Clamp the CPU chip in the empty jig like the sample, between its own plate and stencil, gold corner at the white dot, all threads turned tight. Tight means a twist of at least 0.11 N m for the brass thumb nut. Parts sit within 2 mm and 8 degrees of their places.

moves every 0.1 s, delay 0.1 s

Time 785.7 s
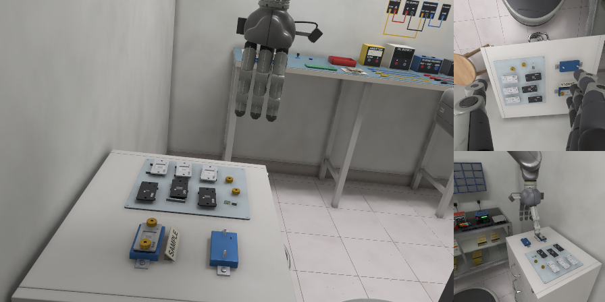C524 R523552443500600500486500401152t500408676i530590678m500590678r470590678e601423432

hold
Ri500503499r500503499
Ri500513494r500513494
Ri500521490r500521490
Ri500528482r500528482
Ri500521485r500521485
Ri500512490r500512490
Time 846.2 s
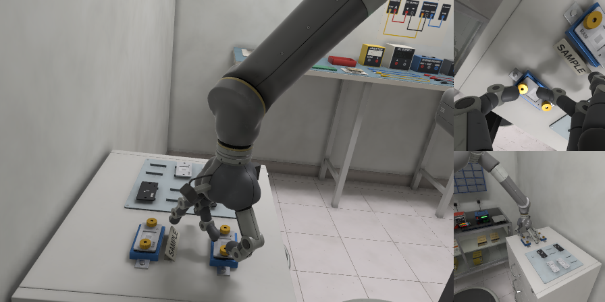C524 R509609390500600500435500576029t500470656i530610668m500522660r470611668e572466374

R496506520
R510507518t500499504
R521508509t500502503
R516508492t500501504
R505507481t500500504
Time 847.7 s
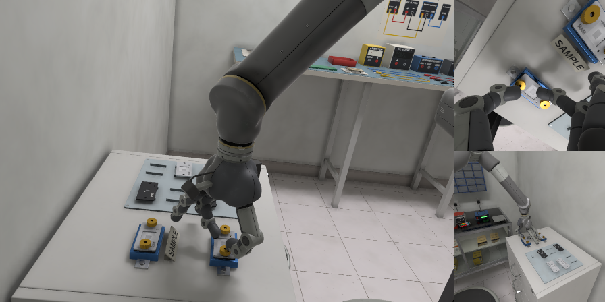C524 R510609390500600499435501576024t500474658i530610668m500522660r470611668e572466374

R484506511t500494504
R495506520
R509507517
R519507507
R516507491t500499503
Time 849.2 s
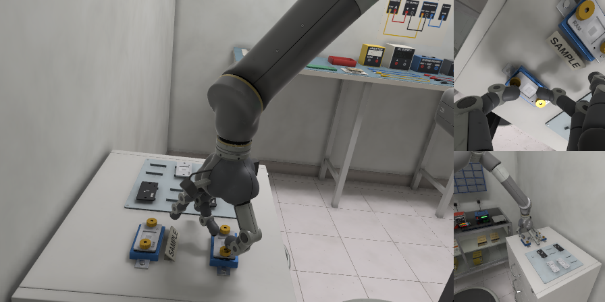C524 R510610393500600499435501576026t500473657i530610668m500522660r470611668e571466375

Rt500496504
hold
Rt500495504
R499506499
R492506497
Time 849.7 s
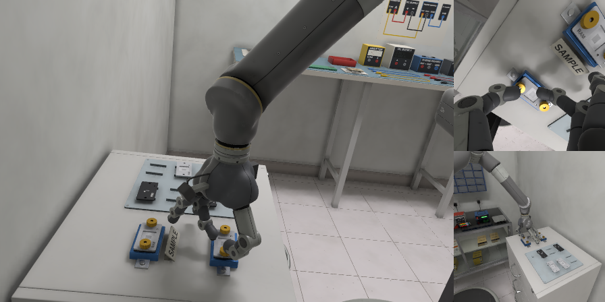C524 R509609391500600499435501576026t500473658i530610668m500522660r470611668e572466375

R485506496t500494504
R487506507
R497506518
R510506517
R519507507t500500503
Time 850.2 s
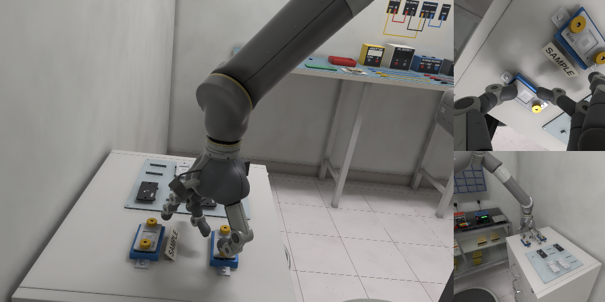C524 R507609394500600499435501576030t500469658i530610668m500522660r470611668e570466377

R513506494
R503505486t500498503
R500501485502502501500
R503498488503504502500
R506503490503505503500t500495503
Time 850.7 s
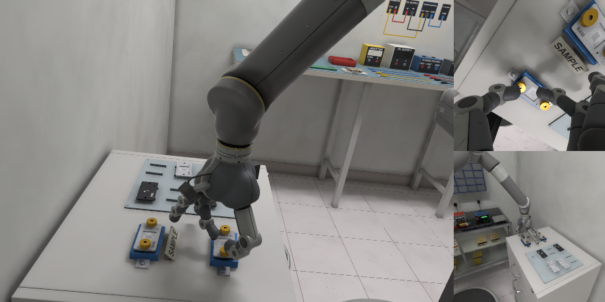C524 R510609390499600501437499578027t500472659i530610668m500522660r470611668e574465373

R506509493503504503500
R503508497502503501500t500502499i500506496m500502500r500506495
R500502499501501500500t500505497i500510493r500509493
Ri500511492m500501500r500511491
Ri500508493r500509493
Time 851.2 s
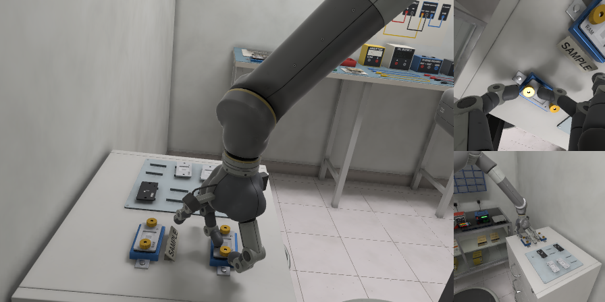C524 R512611388497600504441495580029t500472659i530617663m500523660r470617664e576467369

Rt500505499i500506495m500495500r500506494
hold
Rt500504500m500494500
Rt500504500m500494500
Rm500494500
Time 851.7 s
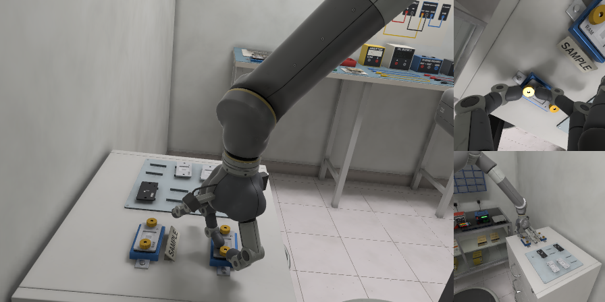C524 R512611388497600504441495580018t500477658i530625657m500518661r470619662e576467369

Rt500504499m500499499
R501500500500504500500t500503497i500498502m500492495r500504497
R501501500500523500500t500508494i500495505m500484490r500501499e507510486
R501501500500543500500t500512492i500491507m500477486r500496503
R501500500500551500500i500491507m500479488r500492506
R500500500500553500500t500513493i500492506m500478488r500492506
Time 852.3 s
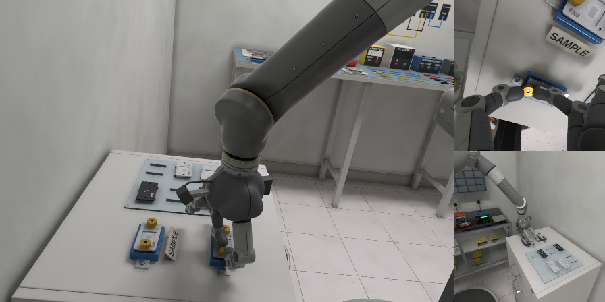C524 R512611388499600505482495598013t500479657i530618662m500515659r470618662e579473361

R500500499500553500500i500492506r500492506
R500501499501553500500i500492505r500492505
R500501499501553500500i500492505r500492505
R500502499500553500500i500492505r500493504e506523486
R500502499500553500500i500492505r500493504
